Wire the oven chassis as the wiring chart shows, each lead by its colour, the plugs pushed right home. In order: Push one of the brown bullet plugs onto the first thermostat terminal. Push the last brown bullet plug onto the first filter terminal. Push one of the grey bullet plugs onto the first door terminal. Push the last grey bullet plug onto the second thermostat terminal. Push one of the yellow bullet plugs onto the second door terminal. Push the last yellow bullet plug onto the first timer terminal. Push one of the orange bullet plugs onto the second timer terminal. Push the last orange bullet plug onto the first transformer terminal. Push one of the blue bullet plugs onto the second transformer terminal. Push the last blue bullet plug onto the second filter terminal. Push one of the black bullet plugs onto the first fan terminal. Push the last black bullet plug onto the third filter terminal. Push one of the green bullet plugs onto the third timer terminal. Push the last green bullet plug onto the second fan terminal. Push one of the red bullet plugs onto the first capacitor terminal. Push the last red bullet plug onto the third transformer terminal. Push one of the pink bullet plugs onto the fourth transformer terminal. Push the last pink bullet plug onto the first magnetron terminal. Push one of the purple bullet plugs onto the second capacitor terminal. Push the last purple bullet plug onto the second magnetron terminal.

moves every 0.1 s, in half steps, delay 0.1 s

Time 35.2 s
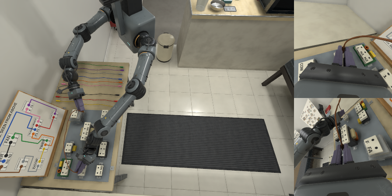C564 R395708326527550418415552504010e382677459 L398731241454544423414500551010e481679348

L500514496
R500500500 L498512499
L499518502
L502526504
L502524504
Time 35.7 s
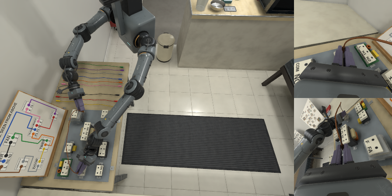C564 R395708326527550418415552504010e382677459 L397734240454542422414500551010e478682348

L502522504
hold
hold
L505528507
L507536508
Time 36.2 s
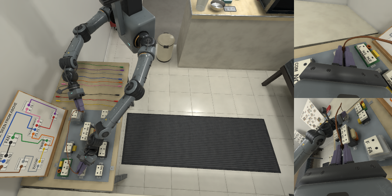C564 R395708326527550418415552504010e382677459 L397734240453542422414499551010e479682348

L507536508
L508536509
hold
L507534508
L504522505
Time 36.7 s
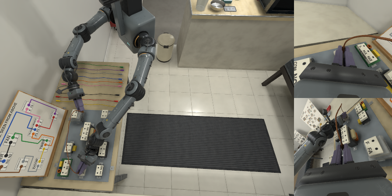C564 R395708326527550418415552504010e382677459 L397735240453540422414499551010e480683348

L502510501
L500502500
L500498500
L500496500
hold
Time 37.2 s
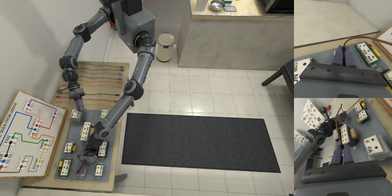C564 R395708327527550418415552504010e382677459 L397735240454544423414500551010e477683349

hold
L500498500
L500500500500500500513
L500502500
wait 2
L502500501
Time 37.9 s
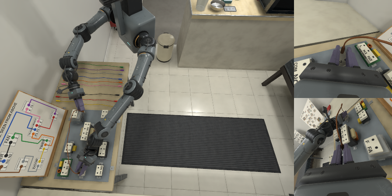C564 R395708327527550418415552504010e382677459 L397735240454544423414500551023e477683349

L507492508
L512482516
L517470526
L524462539
L532458553
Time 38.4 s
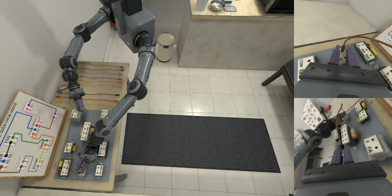C564 R395708327527550418415552504010e382677459 L400731244454544423414500551023e485678347

L536456562
L538454566500500500500e586472504
R502502501499500502500 L537454568501500498500e580476509
R508506502498498511500 L534456573506504494500e572480512
R514512504499496522500 L527460581511508488500
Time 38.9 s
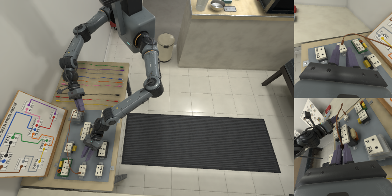C564 R396709327526550418414551504010e382677459 L410718263454545423414501551023e512669348

R517514503498496527500 L523488585519510483500
R517514503500498528500 L519516587525510480500
R516512505501500531500 L521528591530506480500
R516508505500500532500 L527524589531500483500
R511504502500502528500 L530510573525494489500
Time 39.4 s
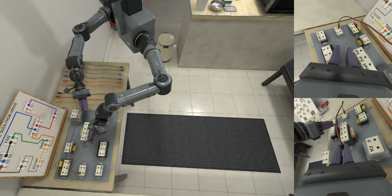C564 R400712328514555418403526501010e382674459 L417718287457566438419502558023e519667349

R507502500501502519500 L526498550517490494500
R504502500501500510500 L514496524511492497500
L503498506
hold
hold
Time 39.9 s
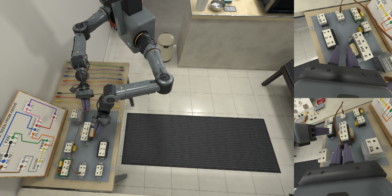C564 R402712328506557418401514502010e383673459 L422718296463574443416499554023e519666350

R500500500 L500502500
R497500501
R496500500498502499500 B500500501
R497500501 B500500502
R496500502 B500500502
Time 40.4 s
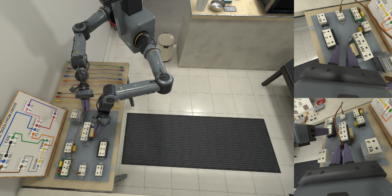C564 R401712328506556418401514503010e383673459 L422718296463574444416499554023e519666350

R494500503 B500500503
R491500504500502500500 B500500504
R491500504 B500500504
R490500506 B500500504
R487500506502502501500 B500500505
